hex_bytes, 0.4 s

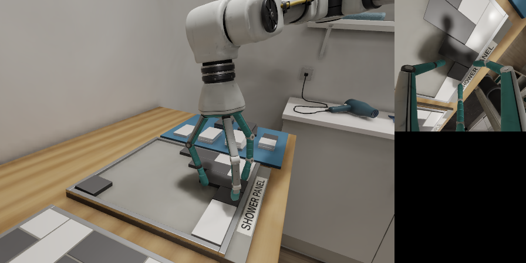R 86 261 407, 20 97 -10, 89 -22 -39, 79, tips 0 -50 199, 38 22 199, -38 22 199. Base. Camera 303, 3 36 93, 100 -8 0

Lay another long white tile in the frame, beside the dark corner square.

CE97746F78FA8077FF8FF800852800800800800800800800800800800
